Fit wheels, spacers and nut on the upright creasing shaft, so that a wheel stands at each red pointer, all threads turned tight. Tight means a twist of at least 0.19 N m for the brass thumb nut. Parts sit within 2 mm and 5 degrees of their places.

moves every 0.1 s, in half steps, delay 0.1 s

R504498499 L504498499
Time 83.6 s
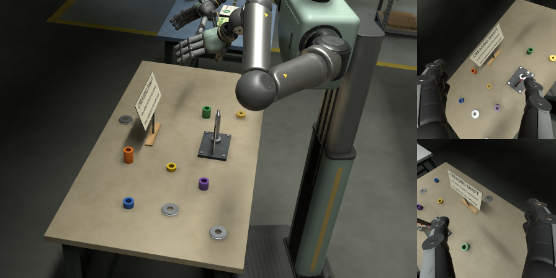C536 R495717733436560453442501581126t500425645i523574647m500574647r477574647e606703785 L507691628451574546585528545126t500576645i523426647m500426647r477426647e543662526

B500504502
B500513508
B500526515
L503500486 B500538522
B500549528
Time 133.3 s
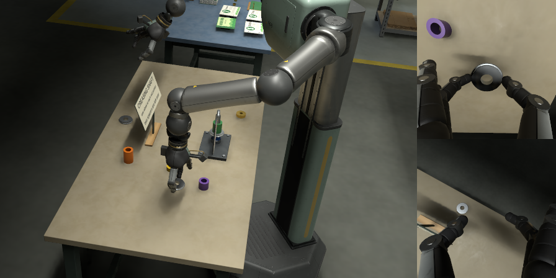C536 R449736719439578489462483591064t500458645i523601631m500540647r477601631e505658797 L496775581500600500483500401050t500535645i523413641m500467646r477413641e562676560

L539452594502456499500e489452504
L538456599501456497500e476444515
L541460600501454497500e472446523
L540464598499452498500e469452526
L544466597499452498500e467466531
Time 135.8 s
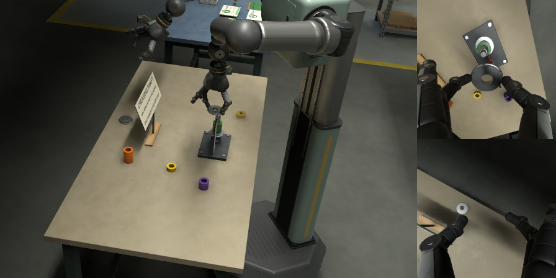C536 R449736719439578489462483591064t500458645i523601631m500540647r477601631e505658797 L525756655501600500578500437050t500535645i523413641m500467646r477413641e537655589

L522504541
L517504528
L511512513
L507522502
L503534497
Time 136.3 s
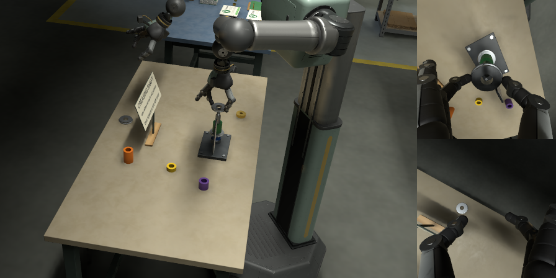C536 R449737719439578489462483591064t500458645i523601631m500540647r477601631e505658797 L528760662501600500578499437050t500535645i523413641m500467646r477413641e534658595

L501544497
L502550499
L504550500e495530508
L504540499
L504524499
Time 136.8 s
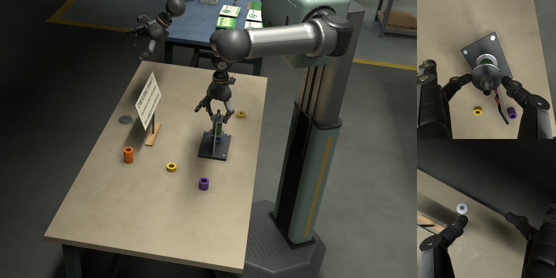C536 R449737719439578489462483591064t500458645i523601631m500540647r477601631e505658797 L528773662501600500577499437050t500535645i523413641m500467646r477413641e532667597

hold
L504500499
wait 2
Lt500489498m500517496
Lt500496499m500506499
L501498497t500501500m500499500
L501494497
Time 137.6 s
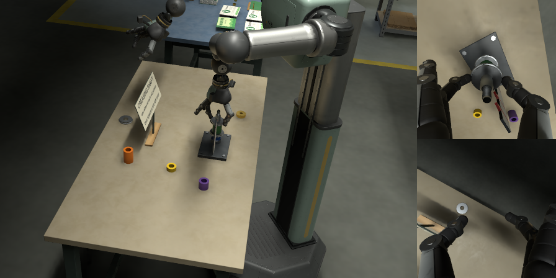C536 R449737719439578489462483591064t500458645i523601631m500540647r477601631e505658797 L528773662500600500577500437051t500536645i523413641m500466646r477413641e532667597

L504478499t500501500
L502456499501498502500t500501500m500499500
L495430493501490504500t500503500i500497498m500497500r500497498
L486414484505480507500t500507500i500492494m500493500r500492494
L464418466510466509500t500508500i500492494m500492500r500492494
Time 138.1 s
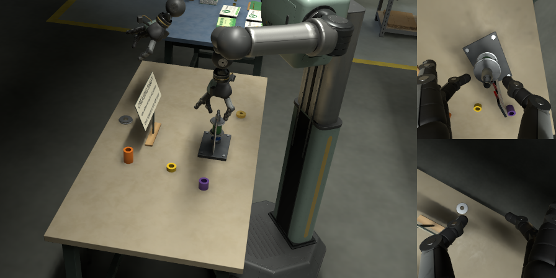C536 R449737719439578489462483591064t500458645i523601631m500540647r477601631e505658797 L527762661498600501581502441056t500538645i523412641m500464646r477412641e535659592

L445434448514456510500i500491493r500491493e550464422
L430456432517450513500i500491493r500491493e560482414
L426476427519448512500i500493494r500493494e563506415
L427496423523444511500i500495496r500495496e566528418
L431512421526442512500e571540421
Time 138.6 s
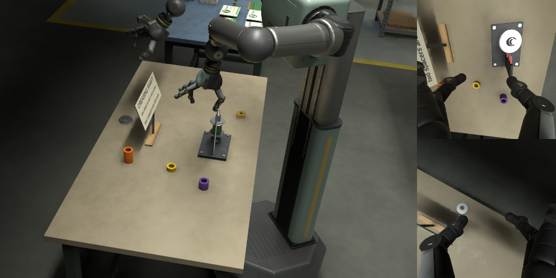C536 R449736719439578489462483591064t500458645i523601631m500540647r477601631e505658797 L510749646485598513597518482069t500545645i523400631m500457646r477400631e551657570

L438530418529442510500e574554428
L447546419531442508500
L458562422534442507500
L469576428534446505500
L482588440535450502500
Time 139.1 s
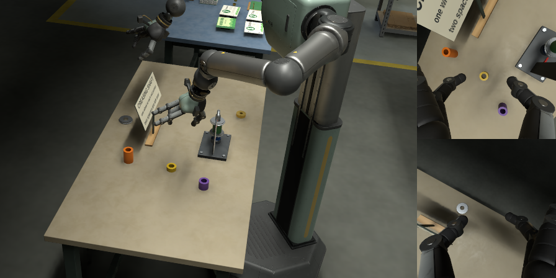C536 R449737719439579489462483591064t500458645i523601631m500540647r477601631e505657797 L494761624467590528589520541070t500545645i523397629m500457646r477397629e571674554

L494596455535454502500e557574481
L504600471532460501500e544570492
L505598485528466500500e529568502
L502578499522474501500e512558510
L498554507513484501500e500542513
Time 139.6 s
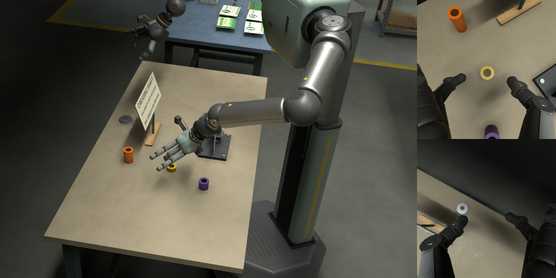C536 R449736719439578489462483591064t500458645i523601631m500540647r477601631e505658797 L492787615454581538567503574070t500545645i523397629m500457646r477397629e581692552

L497524510507494502500
L502510506503498501500
L501498504
hold
hold
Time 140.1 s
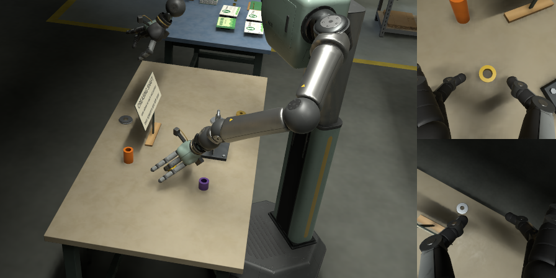C536 R449736719439578489462483591064t500458645i523601631m500540647r477601631e505658797 L491792616452578539563500578070t500545645i523397629m500457646r477397629e581695553

hold
L494516507t500496500m500504500
L488532513t500495500m500505500
L488532513t500495500m500505500
L491524510t500495500m500505500
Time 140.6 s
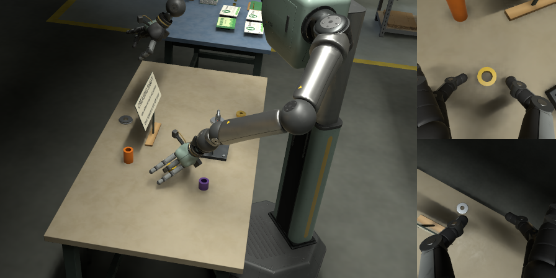C536 R449736719439578489462483591064t500458645i523601631m500540647r477601631e505658797 L489797618452578539563500578062t500541645i523397629m500461646r477397629e578698556

L498514505t500495500m500505500
Lt500495500m500505500
Lt500495500m500505500
Lt500495500m500505500
Lt500495500m500505500
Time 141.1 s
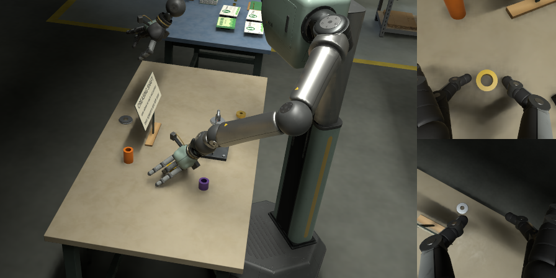C536 R449736719439578489462483591064t500458645i523601631m500540647r477601631e505658797 L488799619452578539563500578049t500535645i523397629m500468646r477397629e577700557

Lt500495500m500505500
Lt500495500m500505500
Lt500495500m500505500
Lt500495500m500505500
Lt500495500m500504500
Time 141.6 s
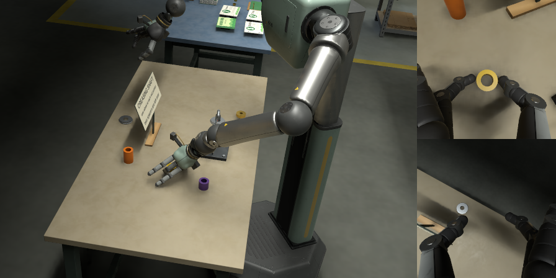C536 R449736719439578489462483591064t500458645i523601631m500540647r477601631e505658797 L488799619452578539563500578035t500528645i523397629m500475646r477397629e577700557

Lt500495500m500504500
L502498499t500495500m500505500
L502494499t500494498m500510497
L502478499t500482493i500503503m500528488r500503503
L503456501500502500500t500471486i500506505m500542476r500506505e500474489
L508426505500510500500t500469485i500508506m500543474r500508506e502456482
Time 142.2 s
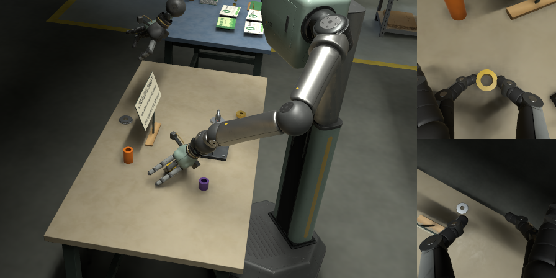C536 R449737719439578489462483591064t500458645i523601631m500540647r477601631e505658797 L488796619452578539563500578027t500524645i523399631m500479646r477399631e578697555

L514404510500520500500t500469485i500506505m500544473r500506505e507444478
L525394516500526500500t500470486i500506505r500506505e511442479
L537396525500532500500i500507505r500507505e512440481
L546400532502536499500i500505504r500505504
L554406536502538499500
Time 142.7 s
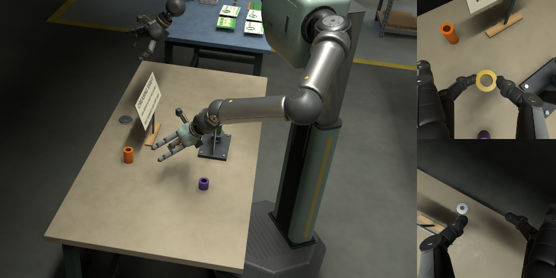C536 R449736719439578489462483591064t500458645i523601631m500540647r477601631e505658797 L495771623461578548578501562026t500523644i523409639m500479646r477410639e582682549

L563414543500540500500i500503502r500503502
L571424548500540500500
L578440555502540499500e503468497
L583458559502538499500e496474500
L588486559500534500500e490492502
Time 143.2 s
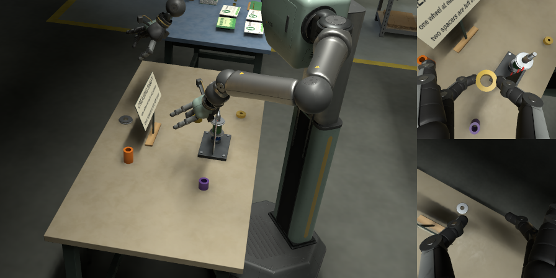C536 R449736719439578489462483591064t500458645i523601631m500540647r477601631e505658797 L514751636481578559595500531026t500523644i523413641m500479646r477413641e585672547

L585510556500530500500e489508504
L562526541502522499500e483514506
L535532526502514499500e484520508
L517522511e489516506
hold
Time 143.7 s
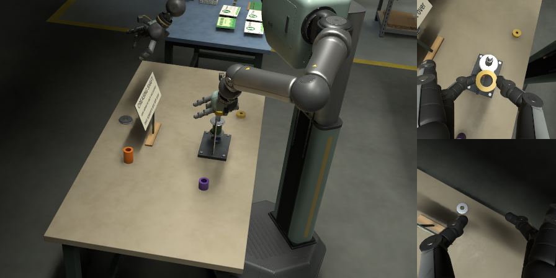C536 R449736719439578489462483591064t500458645i523601631m500540647r477601631e505657797 L530756647494578562599500510026t500523644i523413641m500479646r477413641e582675549

hold
hold
L499502537
L496504570499498503500
L498504569
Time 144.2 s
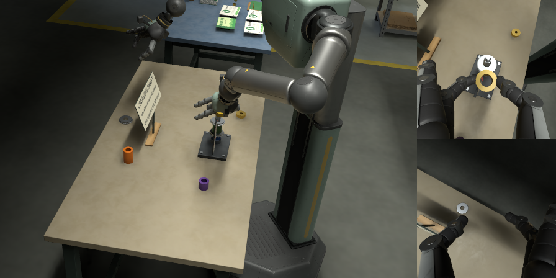C536 R449736719439578489462483591064t500458645i523601631m500540647r477601631e505657797 L530757652493578562599500510026t500523644i523413641m500479646r477413641e576678551

L499504549
L501510525
L504520505e491508505
L505530496501500502500
L503538497
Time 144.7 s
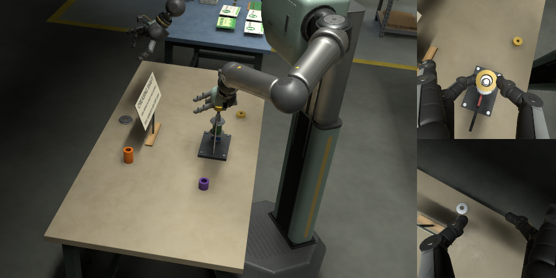C536 R449737719439578489462483591064t500458645i523601631m500540647r477601631e505658797 L529761661492579561599501511026t500523644i523413641m500479646r477413641e571681555

L502544499
L503544501
L502532499
L502520499
L502508499
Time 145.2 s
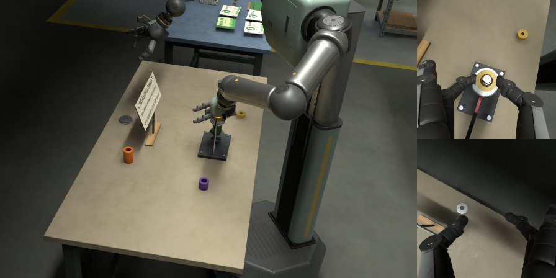C536 R449737719439578489462483591064t500458645i523601631m500540647r477601631e505658797 L529771661492578562599502511026t500523644i523413641m500479646r477413641e571687556

L504502499
hold
hold
hold
R485502488501500497500t500499500m500501500 L502500499t500484495m500525490
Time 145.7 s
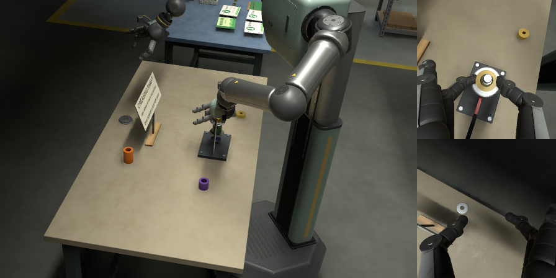C536 R449737719439579489462483591064t500458645i523601631m500540647r477601631e505658797 L529771661492578562599502511026t500523644i523413641m500479646r477413641e571687556

R468506476502498493500 Lt500499500m500501500
R447514460504496488500 Lt500501500m500500501
R434524448506496483500 L503496497m500500499
R431538440509494478500 L504484488t500501500m500500499
R439550439507494474500 L506470475498500501500m500500499
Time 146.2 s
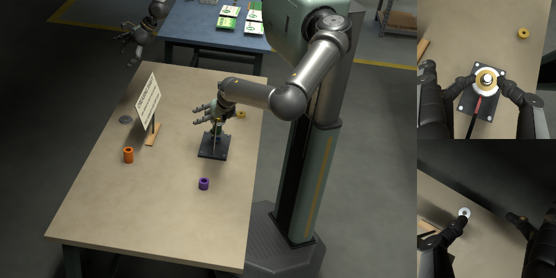C536 R434743708451587492457484589065t500458645i523601631m500541647r477601631e494656780 L529770660492579561599501511031t500525644i523413641m500476646r477413641e571686555

R456566444507494472500e452514392 L507450455494498502500t500504500i500499499m500496500r500499499e526454478
R473578450507492472500 L506438440489498504500t500509500i500492494m500491500r500492494e535440472
R494586460507492474500 L502438429484498508500t500512500i500488491m500488500r500488491e540442475
R510592471507492474500 L496446420478496510500t500513500m500488500e539446479
R523596481507492472500 L489454412473496512500i500492493m500491500r500492493e536448482
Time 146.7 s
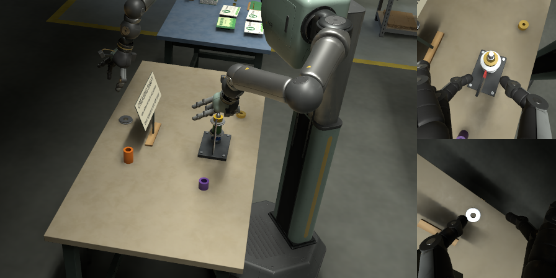C536 R429766695477597496447491585065t500458645i523601631m500541647r477601631e484664754 L529756643486585551599509513052t500536645i523403634m500465646r477403634e582673548

R530596489505492473500 L484462410468496512500i500495496r500495496e529454487
R532592495504494477500 L481468409468494512500i500496497r500496497e525462493
R530586500504496482500 L481472409467492514500e522466496
R520566501503496486500 L480474410465494515500m500499501
R514548503503496490500 L481478409463494516500
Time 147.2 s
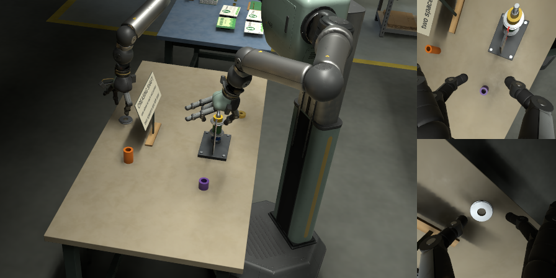C536 R436790693499600500442499581065t500458645i523601631m500541647r477601631e483679738 L523747617472593523596525513063t500541644i523397629m500460646r477397629e591662546

R505522502 L479480408463494516500
L477482408464494518500
L477482408466492517500
L477482408465492515500e510488498
L476484406467494514500
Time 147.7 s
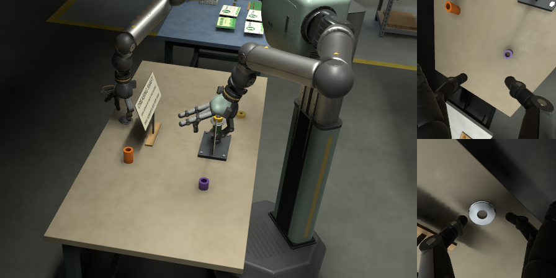C536 R437793693500600500441500581065t500458645i523601631m500541647r477601631e484681736 L516742590457590490590543508064t500541644i523398629m500459647r477398629e596659545

L476486406469494514500
L477488408473494514500
L478488417479496512500
R503498501 L484490433484496508500
L490492455489498506500
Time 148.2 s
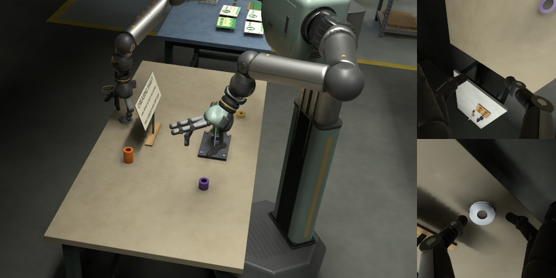C536 R437793693500600500441500581065t500458645i523601631m500541647r477601631e484681736 L510739566449581469584554501064t500541644i523398629m500459647r477398629e603661543

L494494479
L499496496496500501500
hold
hold
hold
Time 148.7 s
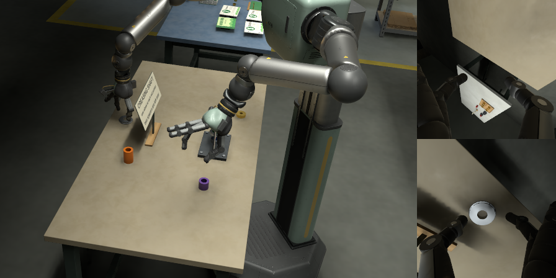C536 R437793693500600500441500581065t500458645i523601631m500541647r477601631e484681736 L509738563448579467584555500064t500541644i523398629m500459647r477398629e604662543

hold
L503498503
L502498506
hold
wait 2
R510514498
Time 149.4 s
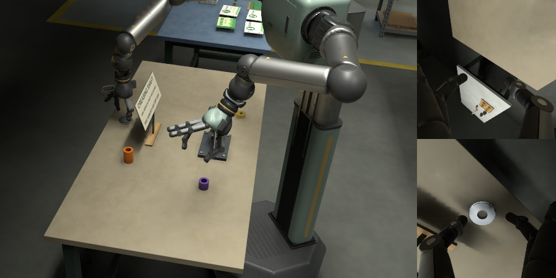C536 R437793693500600500441500581065t500458645i523601631m500541647r477601631e484681736 L509738564448579467584555500064t500541644i523398629m500459647r477398629e603662543

R516530496
R514534497
R506526500
R503514503
hold
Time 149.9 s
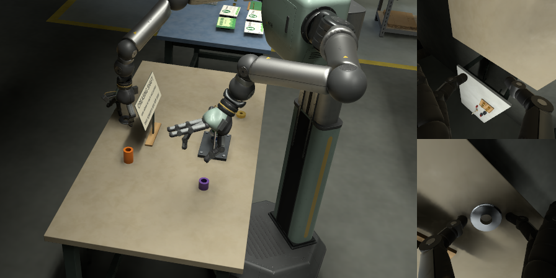C536 R439799692500600500441500581065t500458645i523601631m500541646r477601631e484685735 L509738564448579467583555500064t500541644i523398629m500459647r477398629e603662543

R503508503
hold
Rt500502500i500502498m500498500r500502498
R503504503t500505500m500495500
R503502503500500500500t500509500m500491500
Rt500512500m500488500
Rt500512500m500488500
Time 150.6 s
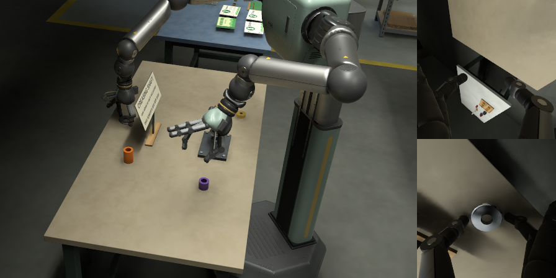C536 R439799692500600500441500581052t500464645i523600631m500534646r477600631e484685735 L509738563448579467584555500064t500541644i523398629m500459647r477398629e603662543

Rt500512500m500501500
Rt500502499i500502498m500495499r500502498
Rt500507498i500499500m500485497r500499501
Rt500511497i500496503m500475494r500496503
Rt500513497i500494505r500494505
R504500505t500515497i500495504m500477494r500493505
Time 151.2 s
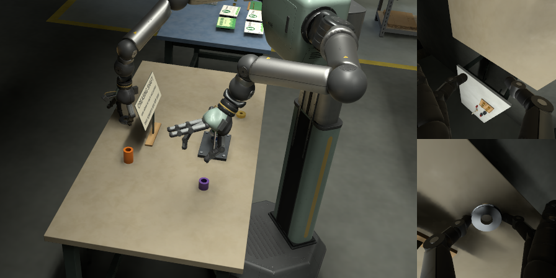C536 R439799692500600500441501581049t500465645i523595636m500532646r477597634e484685735 L509738563448579467584555500064t500541644i523398629m500459647r477398629e603662543

Ri500497502r500494505
R501496504i500497502r500494504
R501484504r500494504
R503470503i500497502
R503456503r500496502
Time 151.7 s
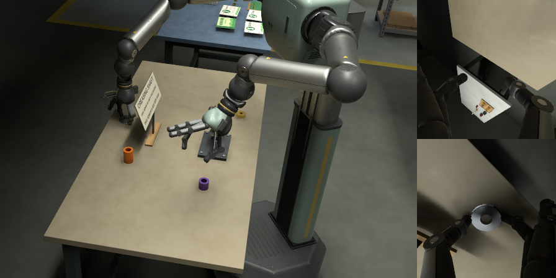C536 R439797692500600500441500581049t500465645i523590639m500532646r477588640e484683737 L509738563448579467584555500064t500541644i523398629m500459647r477398629e603662543

R504446500
R505430502r500497501
R508414504r500496502
R511404507r500495502
R515400507
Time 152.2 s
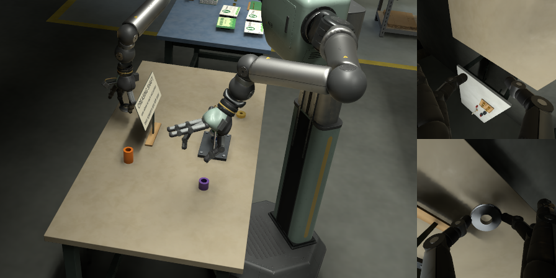C536 R440779693499600500441500581049t500465645i523588641m500532646r477583643e483670744 L509738563448579467584555500064t500541644i523398629m500459647r477398629e604662543

R518400508r500496502
R522400507
R522400509e508440523
R523398511e512428515
R525402510e516426513
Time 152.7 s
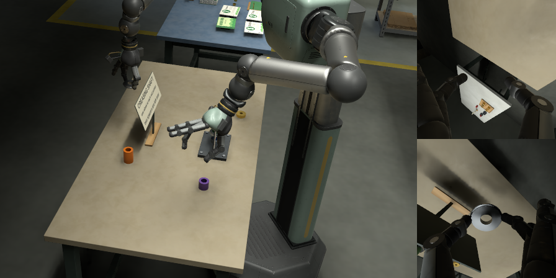C536 R445752695499600500441500581049t500465645i523588641m500532646r477578645e485653753 L509738564448579467584555500064t500541644i523398629m500459647r477398629e603662543

R525410510499502498500e517434511
R518432508e513456506
R513452506e511468500
R508476505e505478492
R503492503e501490491
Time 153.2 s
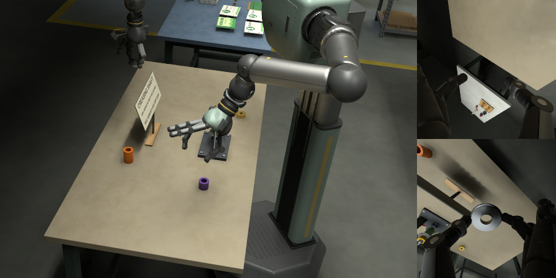C536 R449734697499600500441500581049t500465645i523588641m500532646r477578645e489640756 L509738564448579467584555500064t500541644i523398629m500459647r477398629e603662543

R503498501e497502492
hold
hold
hold
hold
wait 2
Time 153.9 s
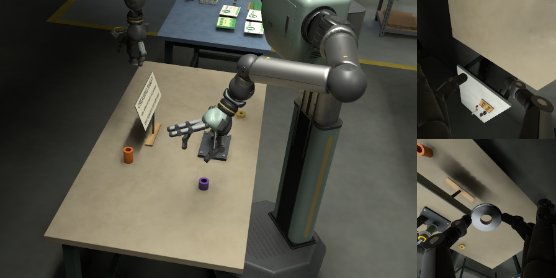C536 R450734697500600500441500581049t500465645i523588641m500532646r477578645e489640756 L509738564448579467584555500064t500541644i523398629m500459647r477398629e603662543

hold
R503498503 B499503500
B496511500
B491522500
B486534500
B482544500
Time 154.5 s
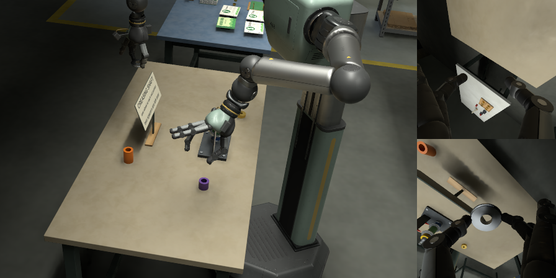C536 R455734692500600499441501581049t500465645i523588641m500532646r477578645e496640750 L514738558449579466584555500064t500541644i523398629m500459647r477398629e610662537

B479552501
B477556501
B476559500
B477558500
B478555500
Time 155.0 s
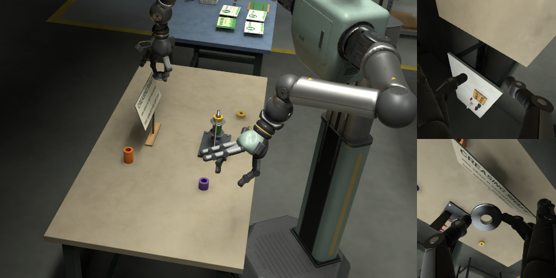C536 R479733666500600500441500581049t500465645i523588641m500532646r477578645e518640726 L538738532448579467583555500064t500541644i523398629m500459647r477398629e633662513

B480550500
B483542500
B487532501
B491521501
B496510500
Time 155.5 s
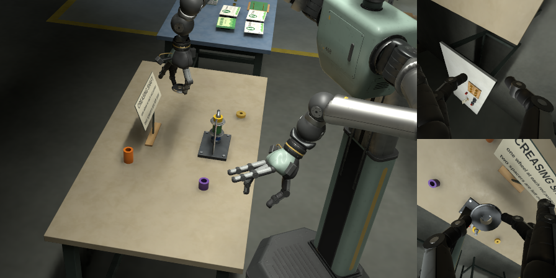C536 R495733649500600500441499581049t500465645i523587641m500532646r477578645e533641709 L554738516448579467583555500064t500541644i523398629m500459647r477398629e648661497

hold
hold
hold
hold
hold
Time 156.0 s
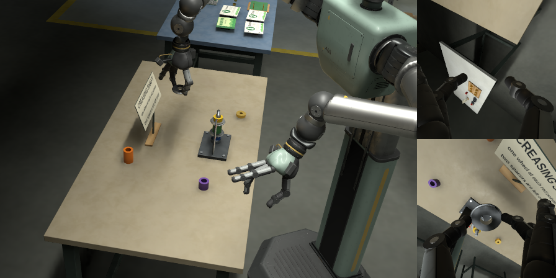C536 R494734650500600500441500581049t500465645i523587641m500532646r477578645e534640709 L553738517448579467584555500064t500541644i523398629m500459647r477398629e648662496

hold
hold
hold
hold
R517504511
